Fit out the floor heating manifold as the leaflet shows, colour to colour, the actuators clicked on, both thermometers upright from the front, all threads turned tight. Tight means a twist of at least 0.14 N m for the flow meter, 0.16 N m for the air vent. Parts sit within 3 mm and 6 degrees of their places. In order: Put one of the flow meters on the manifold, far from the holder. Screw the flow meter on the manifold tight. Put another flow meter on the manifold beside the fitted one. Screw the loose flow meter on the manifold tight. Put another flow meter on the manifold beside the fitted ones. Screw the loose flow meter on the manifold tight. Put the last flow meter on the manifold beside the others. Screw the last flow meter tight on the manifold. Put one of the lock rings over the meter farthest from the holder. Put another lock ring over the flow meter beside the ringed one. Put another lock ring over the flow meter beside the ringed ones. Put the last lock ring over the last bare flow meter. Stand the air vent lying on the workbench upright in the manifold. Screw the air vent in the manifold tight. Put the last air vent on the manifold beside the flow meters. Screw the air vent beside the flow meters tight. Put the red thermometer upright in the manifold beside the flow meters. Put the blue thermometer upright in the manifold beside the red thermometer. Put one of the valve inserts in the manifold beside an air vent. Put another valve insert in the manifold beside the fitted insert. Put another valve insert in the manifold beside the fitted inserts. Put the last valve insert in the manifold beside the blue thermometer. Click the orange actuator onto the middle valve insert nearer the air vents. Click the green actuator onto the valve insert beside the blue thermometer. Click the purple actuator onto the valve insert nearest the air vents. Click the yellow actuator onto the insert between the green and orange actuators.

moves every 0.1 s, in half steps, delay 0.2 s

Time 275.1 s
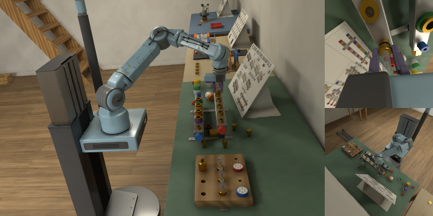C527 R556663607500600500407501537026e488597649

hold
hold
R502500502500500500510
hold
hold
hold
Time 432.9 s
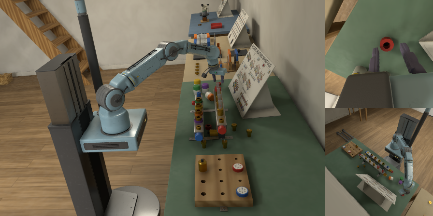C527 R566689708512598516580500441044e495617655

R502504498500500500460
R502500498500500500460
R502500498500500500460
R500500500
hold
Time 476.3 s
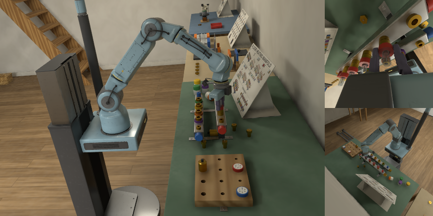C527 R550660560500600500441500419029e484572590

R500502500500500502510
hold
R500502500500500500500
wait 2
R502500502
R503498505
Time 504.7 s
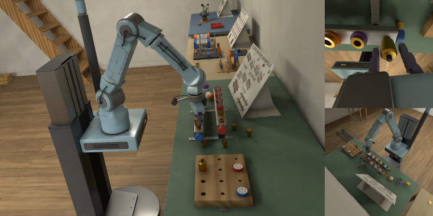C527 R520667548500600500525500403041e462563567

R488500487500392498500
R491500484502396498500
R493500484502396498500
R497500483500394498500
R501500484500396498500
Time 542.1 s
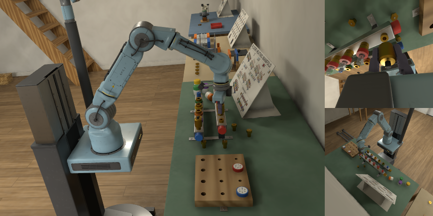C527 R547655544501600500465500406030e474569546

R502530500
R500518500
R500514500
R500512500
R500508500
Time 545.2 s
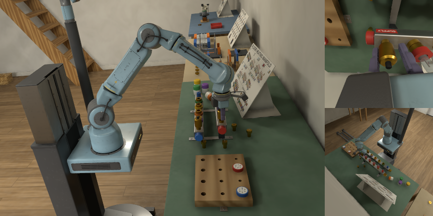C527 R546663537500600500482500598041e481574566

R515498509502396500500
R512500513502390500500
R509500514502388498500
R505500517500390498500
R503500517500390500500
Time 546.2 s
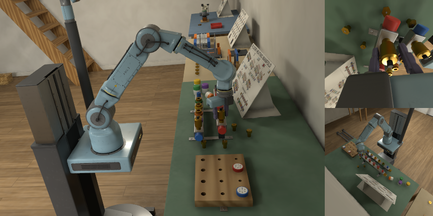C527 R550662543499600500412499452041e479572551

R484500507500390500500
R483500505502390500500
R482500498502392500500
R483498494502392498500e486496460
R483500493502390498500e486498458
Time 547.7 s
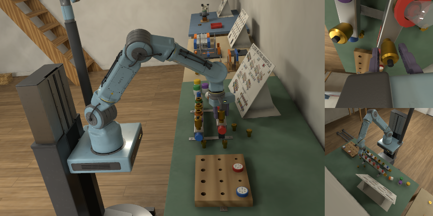C527 R541662539500600500590500543041e472573524

R511502494500428500500
R506500499500462500460
R504500503500486500500
R502500502500496500500
hold
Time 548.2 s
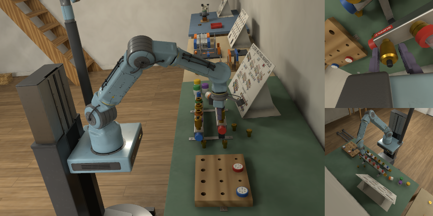C527 R544662537500600500537500593039e473577518

R498500498500504500500
R496502501500536500500
R491502504500574502500
R490502508500596502500e496486522
R492502511500604502500
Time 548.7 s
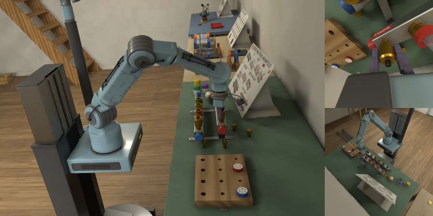C527 R544662537500600500546500589031e473576519

R494502511500604502500
R496502511499604504500
R498502512499602504500
R500504512497604504500
R502504511497606504500
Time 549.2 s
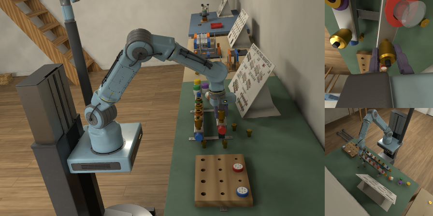C527 R542662541501600500599499514031e472572527

R504504511499606504500
R506504509499610506500
R509504508499610506500
R509504504499612506500
R510504502499610504500
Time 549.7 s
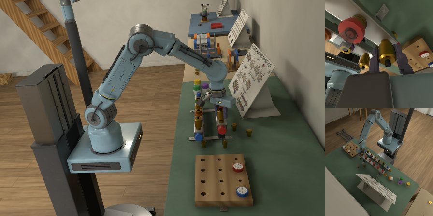C527 R543662544501600500565499424031e473570537

R510504500501610504500e516508524
R511504496501610504500e516510520
R509504494501610504500
R508504491501610504500
R506506491501610504500
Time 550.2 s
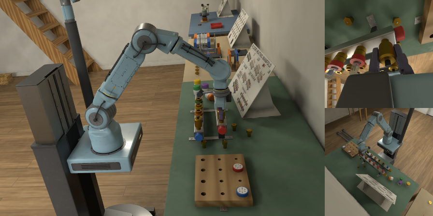C527 R547662544501600499466500406031e476571545

R504506489501610504500
R502506488501610504500
R498506487499608504500
R496506487499610504500
R494506489500608502500
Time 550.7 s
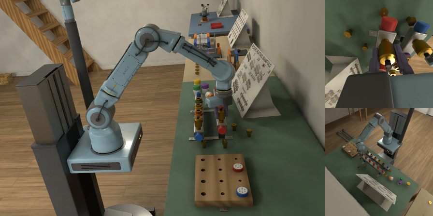C527 R549662541501600500402501481031e479572553

R492506490499610504500
R489506492499610504500
R489504494500610502500e503504527
R487504495500610502500
R488504498500592502500
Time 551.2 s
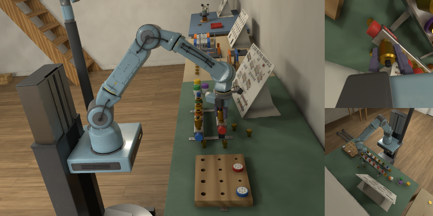C527 R548662538501600500434501575031e480573561

R494504501500548502500
R500504500502514502500
R500504500502502502500
hold
R502504500502500502510
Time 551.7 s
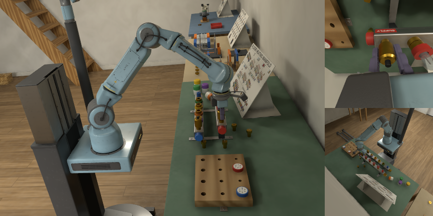C527 R546662537501600500492500600031e480573566

R502504500502498502509
hold
hold
R500500500500492500500
R505500497500476500500
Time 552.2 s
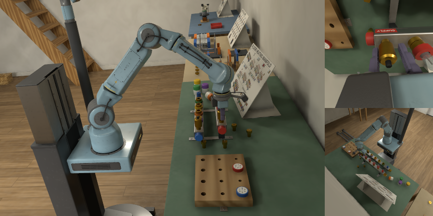C527 R546663537500600500492500600040e481574566

R509500498500450500500
R512500500500418500500
R515500507502394500500
R514500511502388500500
R509500514502390498500
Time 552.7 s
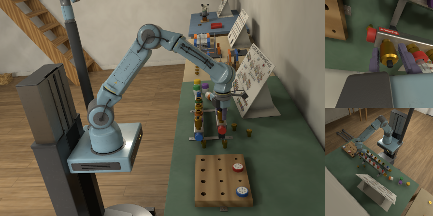C527 R548663537500600500456500590040e481574562

R507498518502386498500
R505500517500386498500
R500500518500386500500
R494500519502388500500
R493500517502388500500
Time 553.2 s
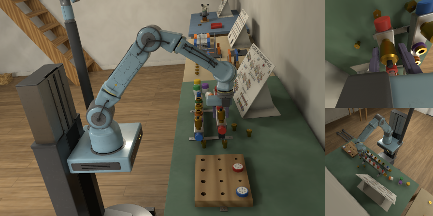C527 R550663541500600500400500503040e480573554

R489500514500388498500
R485500511502388498500
R484500509502388500500
R483500505500388500500
R481500502502388498500
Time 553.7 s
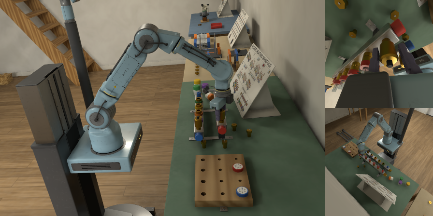C527 R548663545500600500450500414040e478571547

R482498496502390498500
R483500493502388498500
R485500491502390498500e488500459
R488500487500392498500e490502457
R491500484500392498500
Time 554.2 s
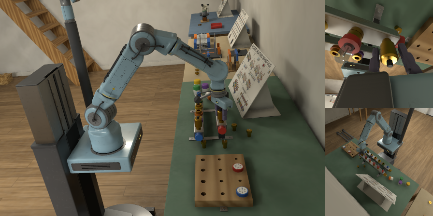C527 R543662545500600500551500414040e474570539

R493500484502396500500
R497500485502398500500
R501500484502398498500
R503500484502398498500
R505500485502398498500
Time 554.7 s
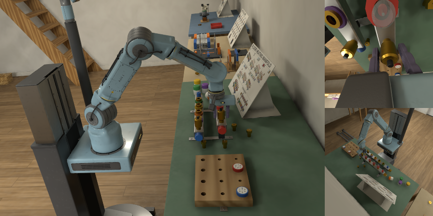C527 R541663541499600500600501499040e472571528

R509500487500398498500
R513500488500398498500
R512500492502416500500
R509500498502450500500
R506500501500478500460
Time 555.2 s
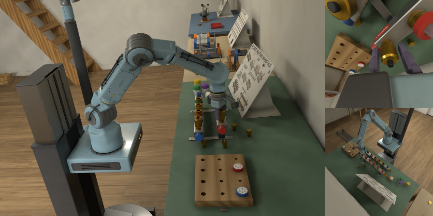C527 R543662537500600500557500582040e472575519

hold
hold
hold
hold
hold
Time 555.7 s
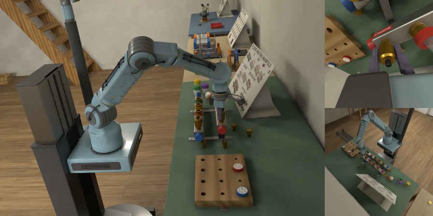C527 R544662537500600500536500593031e474577517

R496500501500524500500
R491502504500564500500
R490502508500592502500
R490502510498602502500
R492502511498604502500
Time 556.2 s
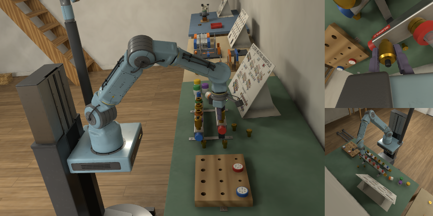C527 R544662538500600500555500583031e473576519

R494502511497602504500e500490531
R498502512497602504500
R500502512497604504500
R502502513497606504500
R504502511499606504500
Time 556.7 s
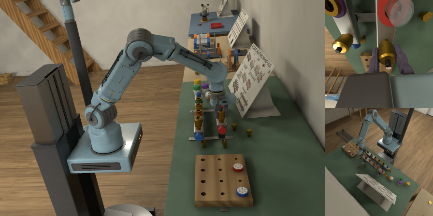C527 R542662541501600500600499501031e472572528

R506504511499610504500
R509504508499610506500
R511504506499610506500
R512504502499608504500
R512504500499610504500
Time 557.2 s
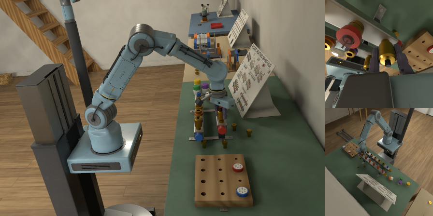C527 R544662544501600500553499415031e474570538

R513504498501612504500
R511504494501610504500
R510504492501608504500e514508519
R508504489501610504500e515508517
R506504489501610504500e512508521
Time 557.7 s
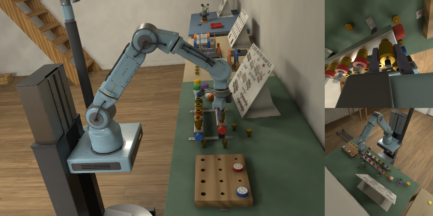C527 R548662544501600499453500412031e477571547

R503504486499608504500
R501504486499608504500
R499504485500610502500
R495504487500610502500
R492504488499606504500
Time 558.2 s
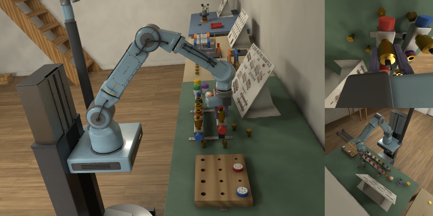C527 R549662541501600499400501496031e479572554

R490504490499608504500
R487504491500610502500
R487504493500610502500
R486504497500600502500
R492504498502560502500
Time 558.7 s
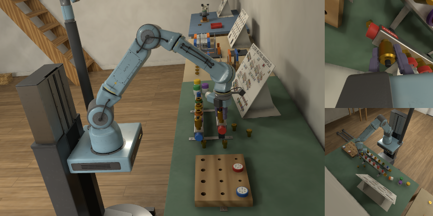C527 R548662537501600499447501585031e480573562

R498504500502522502500
R500504500
hold
R500504500502498502510
R500504500500498502509
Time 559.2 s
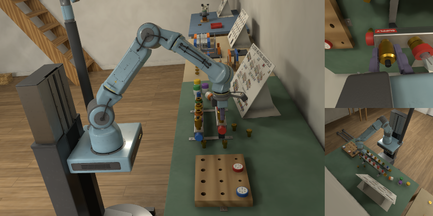C527 R546662537501600500493500600031e480574567

hold
hold
R500500500502496500500
R504500499502480500500
R507500495500458500500
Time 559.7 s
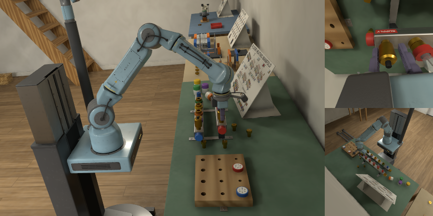C527 R546663537500600499492501600040e481574567

R510500500500428500500
R513500505502402500500
R515500509502390500500
R514500513502388498500
R509498518502388498500
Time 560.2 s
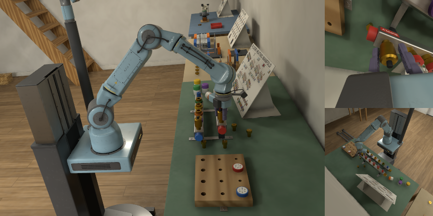C527 R548663537500600500443500582040e481574562

R505498517500386500500e495496466
R500500518500388500500
R496500518502388498500
R493500517502388498500
R491500515502388500500
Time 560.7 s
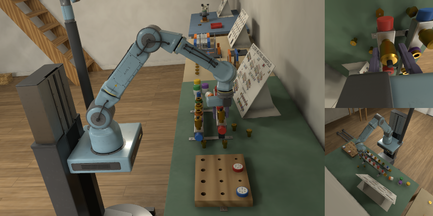C527 R550663541500600500401500488040e480573553

R487500514500386500500
R484500509500390498500
R482498507502390498500
R483500503502386500500
R482500498502386500500
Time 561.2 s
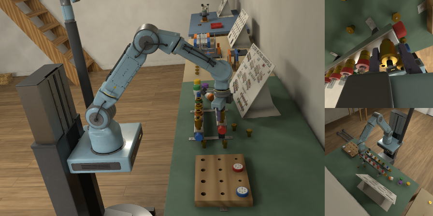C527 R547663545500600500462500407040e477571546

R483500494502390498500
R485500491502392498500
R486500489500394498500
R489500485500394498500
R493498484502392498500
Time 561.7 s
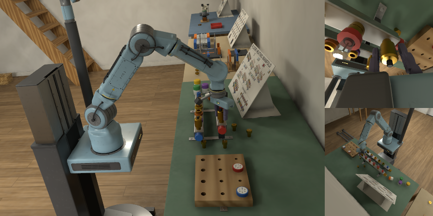C527 R543663544500600500563500423040e474570537

R497500483502396500500
R499500484502396500500
R501500484502398498500
R506500483502396498500
R509500485500398498500e504520458
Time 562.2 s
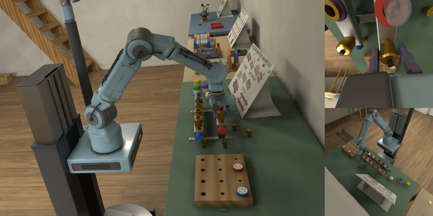C527 R541663540499600500599501512040e472572527

R513500488500396498500e506522460
R512500490502408498500
R509502498502442500500
R506500501500472500460
hold
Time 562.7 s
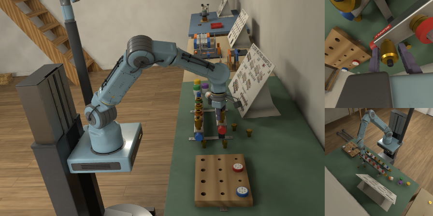C527 R543663537500600500547500588040e473577517

hold
hold
R498502498500500500500
hold
R498502500500512500500
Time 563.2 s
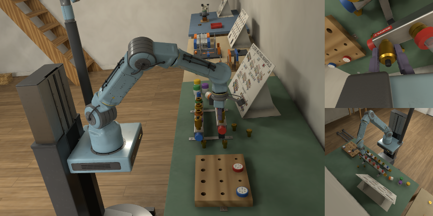C527 R544663537500600500536500593031e473578516

R493502503500550502500
R491502506500586502500
R490502508500600502500
R492504511498604502500
R494504511497604504500
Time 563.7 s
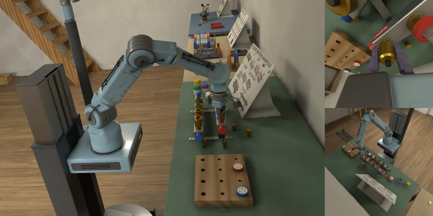C527 R543663538500600500565500576031e473575519

R496504511499604504500
R500504512499604504500
R502504513499604504500
R504504511499606504500
R506504509499608504500e511500529
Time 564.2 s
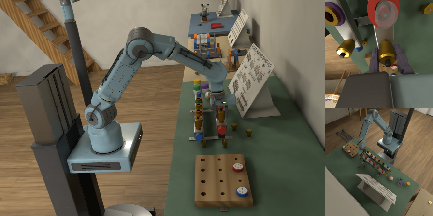C527 R542663542501600500599499486031e472571529

R509504508499610506500
R509504506499610506500
R511504504499610506500
R512504502499610504500
R511506498501608504500
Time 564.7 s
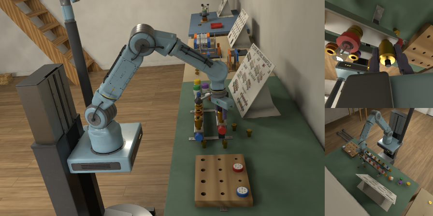C527 R544663544501600500540499409031e474570539

R511506496501610504500
R509506494501610504500
R508506491501608504500
R506506489501610504500
R504506489501610504500
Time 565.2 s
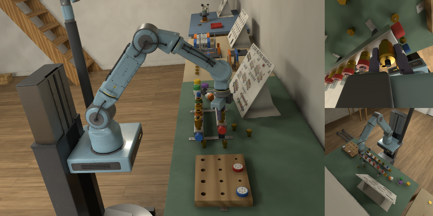C527 R548663544501600499441500419031e478571548

R500506488501608504500
R498506487500610502500e508506520
R496506487500610502500
R492506488499608504500
R490506490499610504500
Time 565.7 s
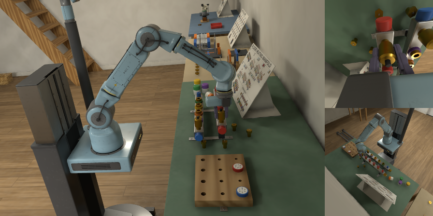C527 R549663540501600499401501511031e480572555

R489506492500608502500
R487506493500610502500
R487506495500606502500
R490506498500576502500
R496506499502532502500
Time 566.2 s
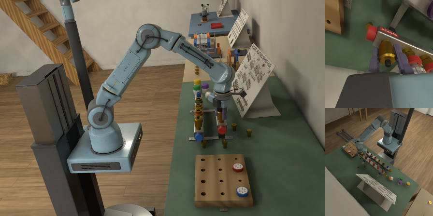C527 R547663537501600500459501591031e480573563

R500504500502506502500
hold
R500504500502500502510
R500504500502500502509
hold
